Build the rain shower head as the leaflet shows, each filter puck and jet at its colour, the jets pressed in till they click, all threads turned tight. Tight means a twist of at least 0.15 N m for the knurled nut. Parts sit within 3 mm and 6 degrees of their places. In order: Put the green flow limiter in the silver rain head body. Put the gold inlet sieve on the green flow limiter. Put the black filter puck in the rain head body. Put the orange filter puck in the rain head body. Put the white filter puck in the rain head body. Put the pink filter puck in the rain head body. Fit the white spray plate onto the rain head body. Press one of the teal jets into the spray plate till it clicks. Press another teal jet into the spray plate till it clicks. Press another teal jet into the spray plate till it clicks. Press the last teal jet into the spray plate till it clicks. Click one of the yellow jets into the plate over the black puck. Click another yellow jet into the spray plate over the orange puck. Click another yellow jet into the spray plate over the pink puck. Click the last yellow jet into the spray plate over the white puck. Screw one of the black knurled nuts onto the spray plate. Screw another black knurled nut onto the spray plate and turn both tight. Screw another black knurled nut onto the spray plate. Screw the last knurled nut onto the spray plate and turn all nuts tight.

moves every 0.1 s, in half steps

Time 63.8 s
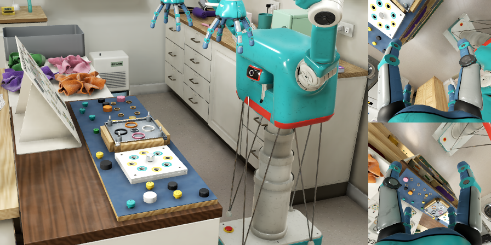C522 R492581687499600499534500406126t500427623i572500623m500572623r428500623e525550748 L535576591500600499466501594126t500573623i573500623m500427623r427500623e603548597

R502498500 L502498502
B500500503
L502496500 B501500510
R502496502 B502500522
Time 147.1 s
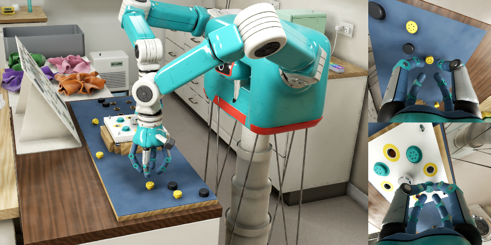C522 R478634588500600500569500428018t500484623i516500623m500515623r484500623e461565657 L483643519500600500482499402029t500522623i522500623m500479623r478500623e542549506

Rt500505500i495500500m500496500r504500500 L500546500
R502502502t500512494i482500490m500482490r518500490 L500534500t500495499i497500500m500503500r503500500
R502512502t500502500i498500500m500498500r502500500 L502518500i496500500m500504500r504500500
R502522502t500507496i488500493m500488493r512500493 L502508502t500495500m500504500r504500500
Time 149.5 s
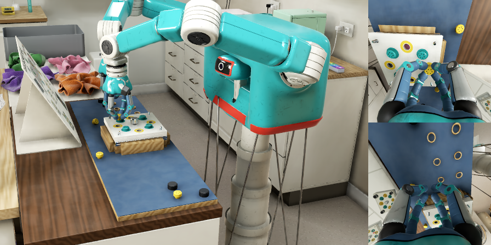C522 R443630633501600500576499435014t500486623i514500623m500514623r487500623e455564703 L454632585500600500460500408014t500513621i514500621m500486621r487500621e513553550

R488504518500498502500 L492502525
R499500506 L499500508
R502498500
hold
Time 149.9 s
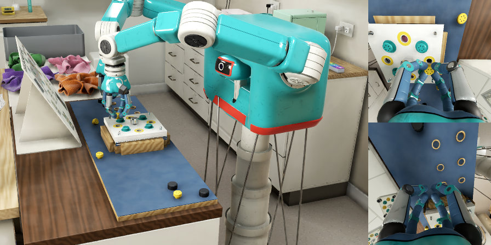C522 R442631635500600500576500435014t500486623i514500623m500514623r487500623e455564705 L453632588500600500458500409014t500513621i514500621m500486621r487500621e511555552

L502498500
L502512500i466500473r533500472
L502526500
L500528502
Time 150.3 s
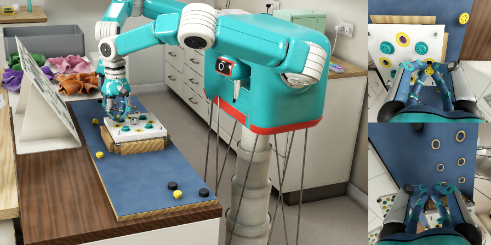C522 R442631635500600500576500435014t500486623i514500623m500514623r487500623e455564705 L453635588500600500458500409014t500513621i514500621m500486621r487500621e511557552

L500520502t500481488i473500482m500528481r527500481
L502512502t500493496i490500495m500511495r510500495
L502506500t500501500i501500500m500499500r499500500
L502502500t500502500i502500500m500498500r498500500
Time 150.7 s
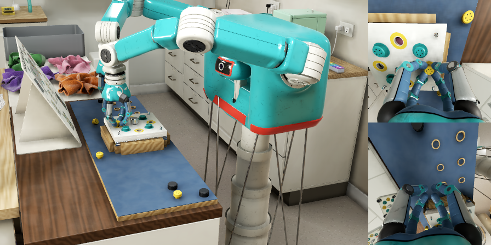C522 R442631635500600500576500435014t500486623i514500623m500514623r487500623e455564705 L453639589500600500458500409016t500515622i516500622m500485622r486500622e510559553

L500498500t500503500i502500500m500498500r497500500
L502484502t500503500i502500500m500498500
L502472502t500499501i503500501m500498501r502500501
L502476500r502500501
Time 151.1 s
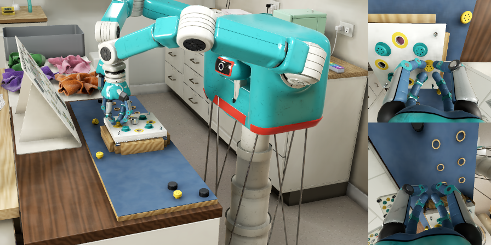C522 R442631635500600500576500435014t500486623i514500623m500514623r487500623e455564705 L453637589500600500458500409022t500518622i518500622m500482622r483500622e511557552

L502488500i502500501r503500501
L502498500t500496501r504500501
L502504500m500499500r504500500
L502512500t500499500i499500500m500501500r501500500
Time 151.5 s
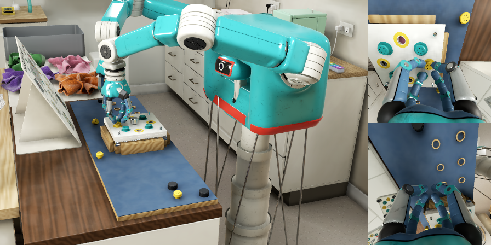C522 R442631635500600500576500435014t500486623i514500623m500514623r487500623e455564705 L453636588500600500458500409019t500513623i520500623m500481623r487500623e511557552

L502520502t500488493i480500491m500521490r519500489
L502518502t500498500i497500500m500503500r501500500
L502512500t500503502m500497502r497500502
L502504500t500499499i495500498m500505498r505500497
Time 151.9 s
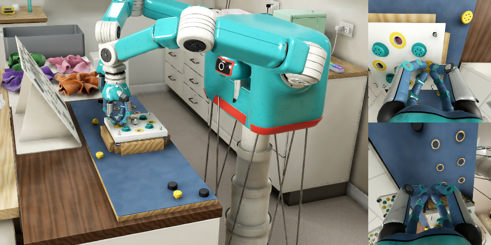C522 R442631635500600500576500435014t500486623i514500623m500514623r487500623e455564705 L453638588499600500458500409010t500510622i516500622m500486622r490500622e510558552

R500500498500498500500t500496500i504500500m500504500r496500500 L504492501r506500497
R506504483500490500500t500490500i510500500m500510500r490500500 L504482501
R514508468500482500500r490500500 L501472496
R520518455500478500500 L492472471500496500500t500503501i499500499m500500499r500500499
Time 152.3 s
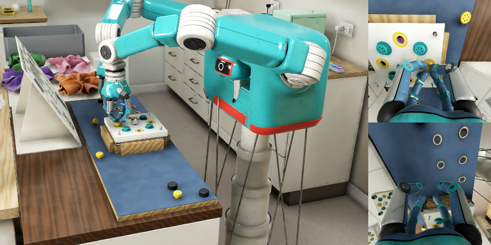C522 R443633632500600500581500441029t500478623i520500623m500520623r480500623e455565702 L453635588500600500458500409008t500509620i515500622m500487622r491500622e511557552

R519526451500476500500t500501500i501500500m500501500r499500500 L482478444500490500500t500510502i504500501m500494501r492500501
R514526458500476500500t500502500 L473488423500486500500t500514503i508500502m500490502r486500502
R512520470498478500500t500501500 L471500413500486500500t500507502i505500502m500494502r490500502
R508510485498486500500 L474516419500486500500t500504501i504500501m500496501r493500501
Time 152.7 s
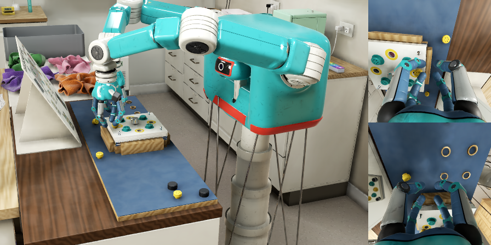C522 R446638623500600500590500456030t500478623i522500623m500522623r478500623e453569693 L447633573500600500466500406027t500520623i520500623m500480623r481500623e512558546

L478528430500486500500
L482532446500486500500
L488528461500486500500m500499500
L495514482
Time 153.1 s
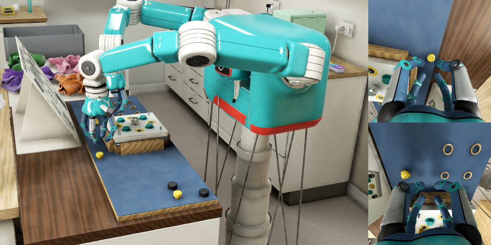C522 R446639622500600500591500457030t500478623i522500623m500522623r478500623e453570693 L443640561500600500476500403029t500521624i522500623m500479623r478500623e511566542

L499502496
L500498502498500502500
hold
hold
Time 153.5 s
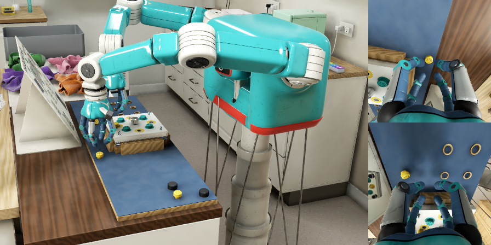C522 R446639622500600500590500457030t500478623i522500623m500522623r478500623e453570693 L443641560499600500477500403029t500521624i522500623m500478623r478500623e511566542

R496496501500516500500t500504500i496500500m500496500r504500500e501492496 L509482517500486500500t500502500i502500500m500498500r498500500
R490496499500530500500t500505500m500495500r505500500 L515468536500474500500
R486496498500536502500t500505500i495500500m500495500r505500500 L522458557500468500500
R481498497500538502500t500505500i495500500m500495500r505500500 L526458571500468498500t500499500i499500500m500501500r501500500
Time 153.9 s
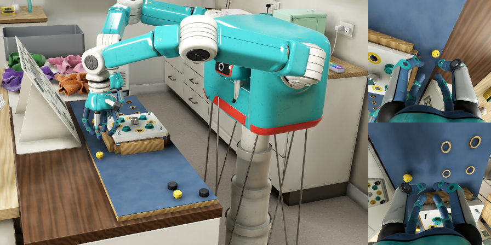C522 R444639622500600500582500442022t500483623i518500623m500518623r482500623e453569692 L445636567499600500492500400033t500523624i523500623m500477623r477500623e512560544

R479498495500538500500t500501499i499500499m500498499r502500499 L527470575500470498500
R481500495500536500500t500508496i488500494m500488494r513500494 L526484571500470500500
R481500495500536500500t500503500i497500500m500497500r504500500 L522498557500468500500
R481500497500536500500m500498502 L518504542500470500500
